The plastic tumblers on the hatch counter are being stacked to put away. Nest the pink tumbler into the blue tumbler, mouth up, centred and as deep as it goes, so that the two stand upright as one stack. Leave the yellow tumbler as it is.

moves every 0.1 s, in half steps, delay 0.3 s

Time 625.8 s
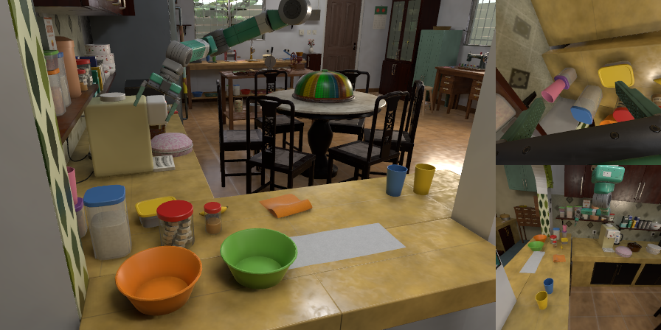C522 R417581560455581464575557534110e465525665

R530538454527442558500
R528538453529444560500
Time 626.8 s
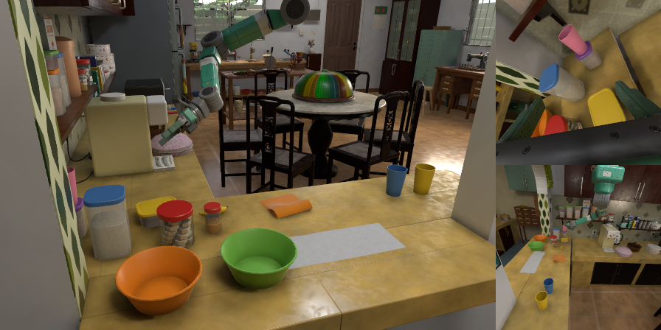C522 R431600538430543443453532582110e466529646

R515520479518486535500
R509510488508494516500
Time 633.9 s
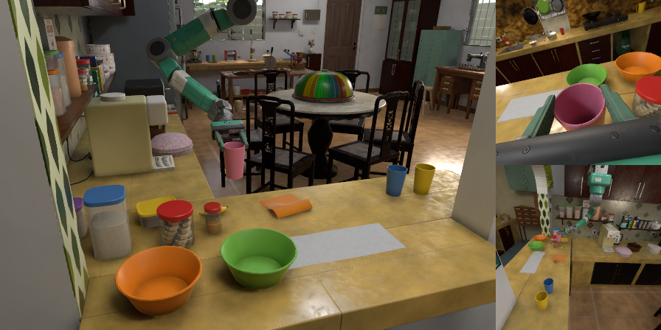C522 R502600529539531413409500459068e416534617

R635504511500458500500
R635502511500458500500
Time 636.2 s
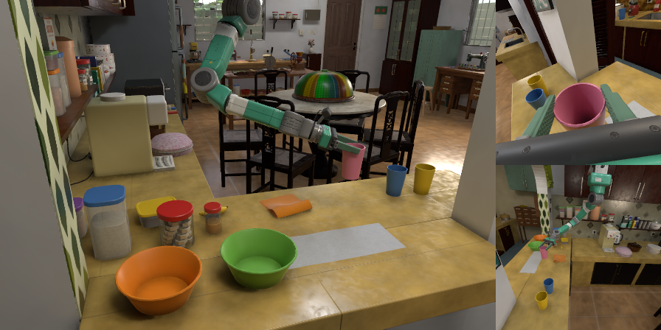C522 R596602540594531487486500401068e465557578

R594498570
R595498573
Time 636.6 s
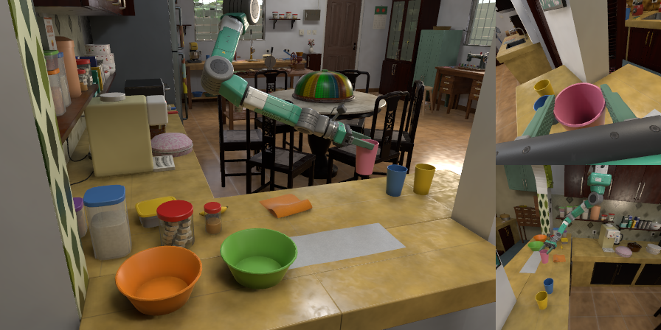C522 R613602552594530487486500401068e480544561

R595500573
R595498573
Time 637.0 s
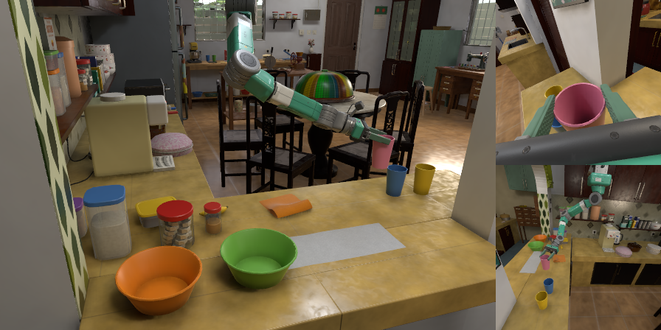C522 R631601565594530487486500401068e501541559

R573522557e584512535
R549536537e554524538
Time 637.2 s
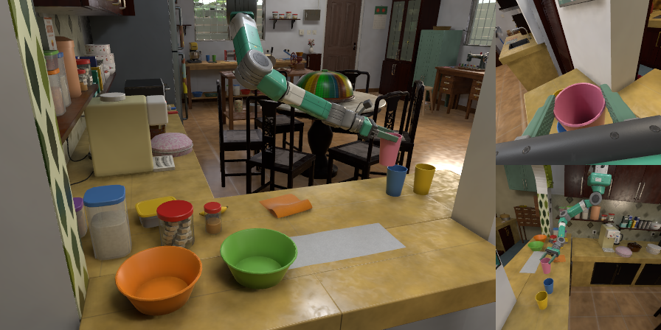C522 R640601572594530487486500401068e511541561

R522550518
R505556503
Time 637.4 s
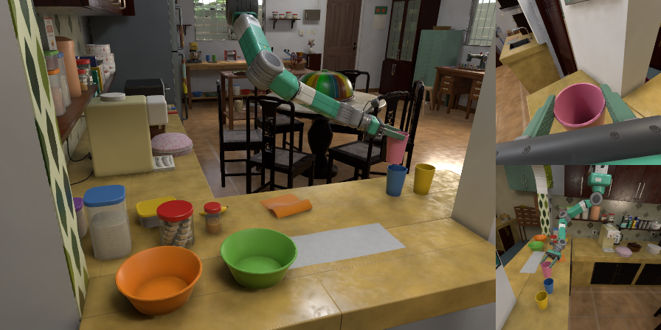C522 R648604579594530487486500401068e520542564

R500558502
R498556500
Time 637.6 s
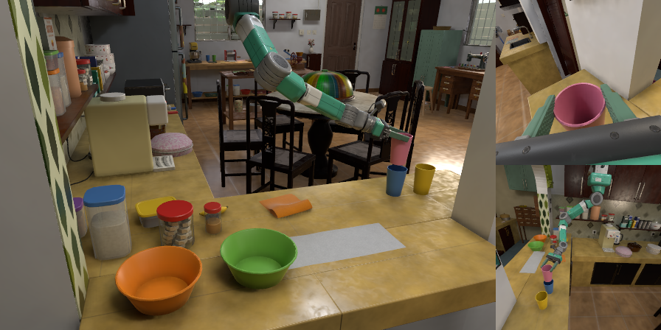C522 R650607580594530486486500401068e523545567

R498556500
R498554500
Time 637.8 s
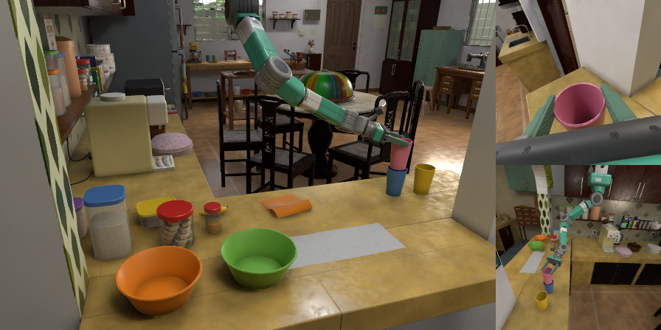C522 R650612580594530487486500401068e523549571

R500548502
R498532500500500502500
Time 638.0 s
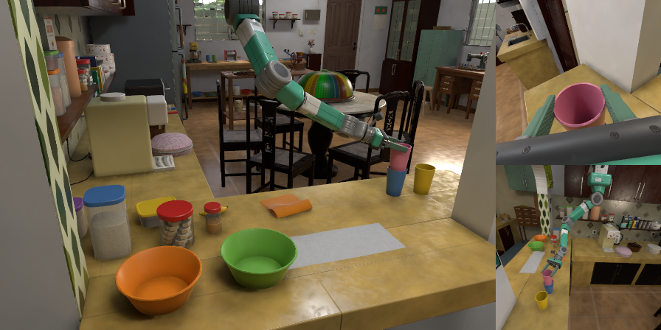C522 R650619580594530487486500401068e523553574

hold
hold
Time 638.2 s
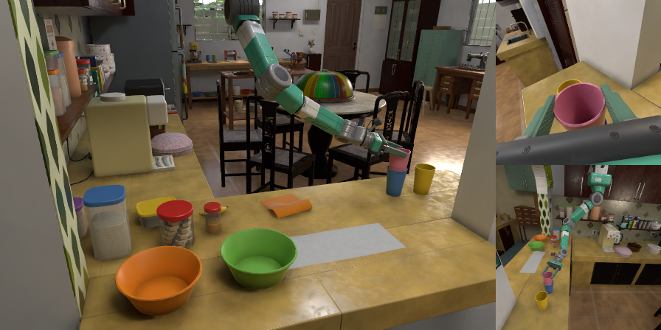C522 R650622580594530487486500401068e524555578

hold
R498506500
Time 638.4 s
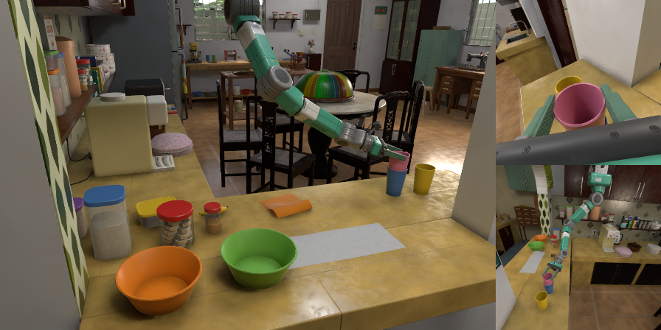C522 R650624580594531487486500401068e525556578

R498500500500500500500
hold
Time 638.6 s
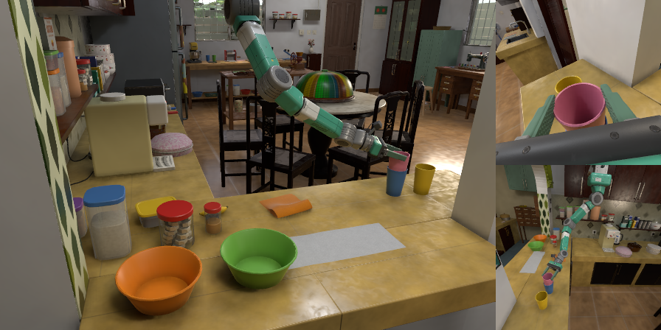C522 R650624580594531487486500401068e524556578

hold
hold
R500500500500500500526
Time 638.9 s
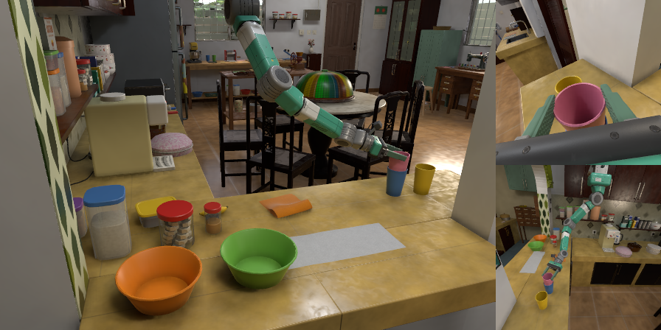C522 R650624580594530487486500401068e524556578

hold
hold
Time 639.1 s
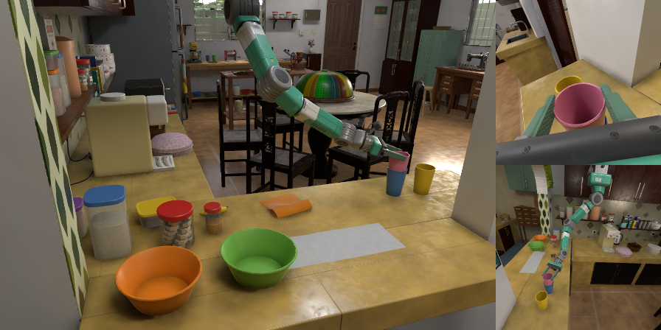C522 R650624580594530487486500401068e524556578

hold
R500500500500500500516
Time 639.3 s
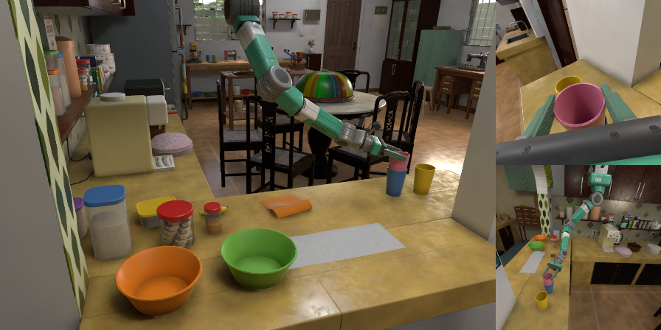C522 R650624580594530487486500401090e524556578

R492492500
R481478502
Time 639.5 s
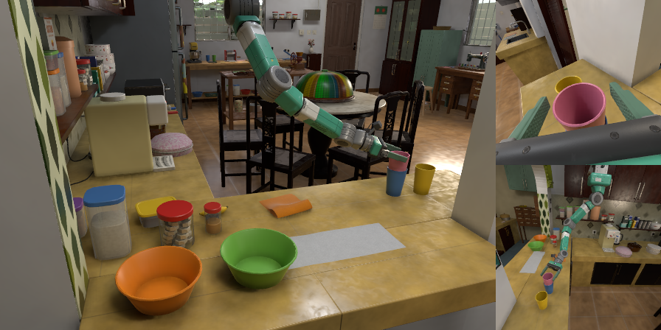C522 R650624580594530487486500401094e524556578

R466458504
R455442506
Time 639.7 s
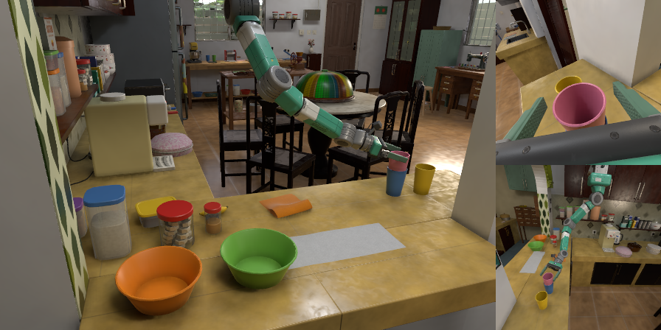C522 R650624580594530487486500401110e524556578

R440438510
R425440510
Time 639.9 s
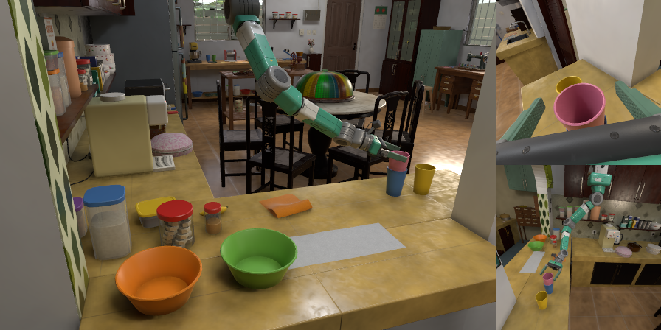C522 R647620581594530487486500401110e520555575

R414448514e427458447
R411452511e427460455
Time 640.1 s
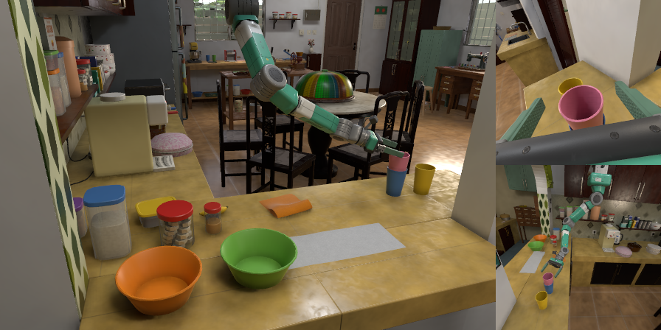C522 R643615581594530486486500401110e515552570

R421460511e432466465
R434468510e442476477
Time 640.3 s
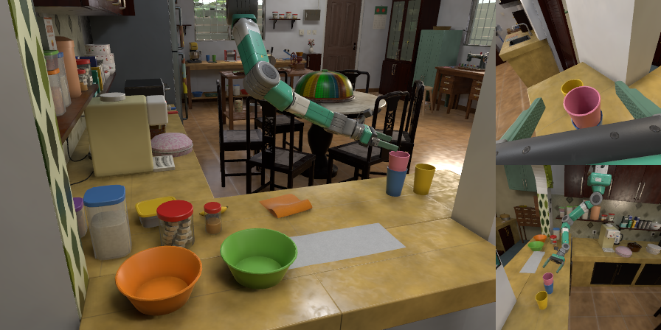C522 R634609582594531486486500401110e508548565

R459480506e462486487
R483490502500500500500e483494496
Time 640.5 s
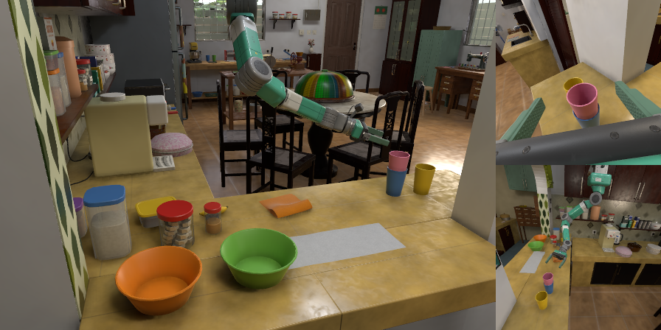C522 R628606583594531486486500401110e501545561

hold
hold
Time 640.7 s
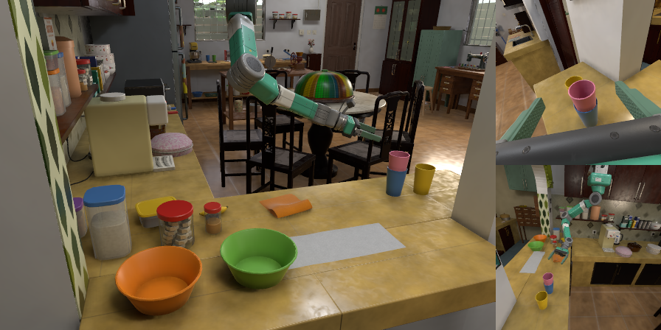C522 R622603584594531486486500401110e497543560

R500500500
hold
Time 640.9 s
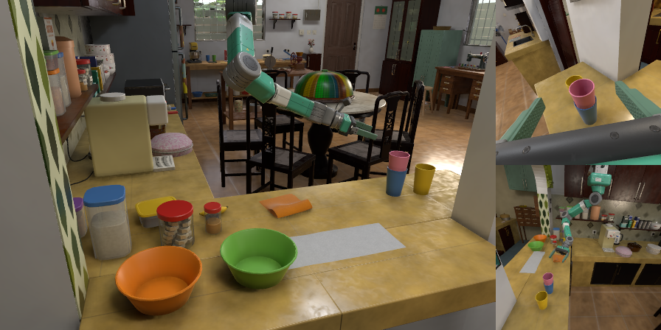C522 R620602584594531486486500401110e496543560

hold
hold
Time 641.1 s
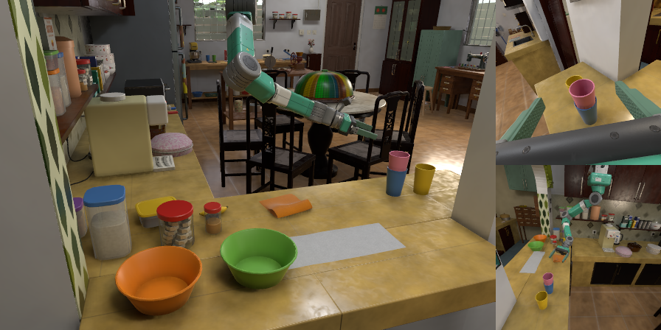C522 R621602584594531486486500401110e496543560

hold
hold
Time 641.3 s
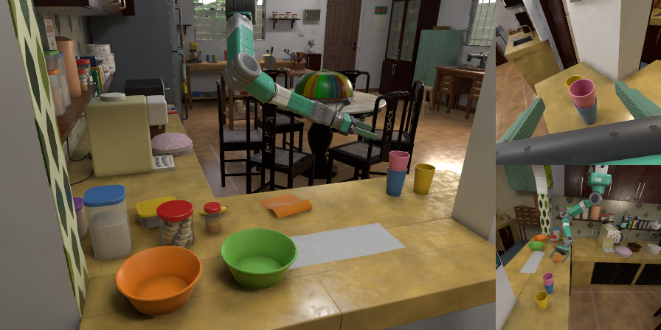C522 R621602584594531486486500401110e496543560

hold
hold
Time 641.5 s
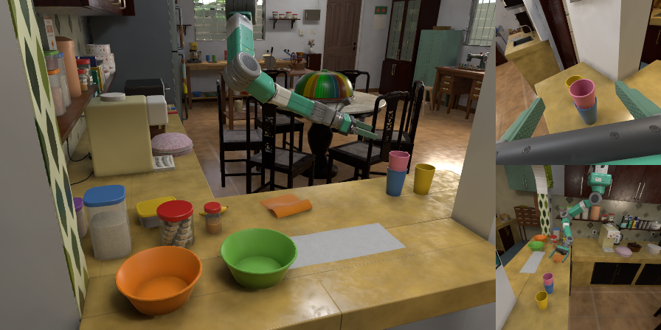C522 R621602584594531487486500401110e496543560

hold
hold
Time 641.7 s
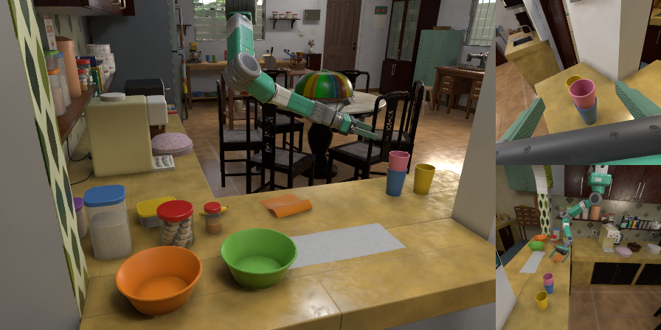C522 R621602584594531487486500401110e496543560

done
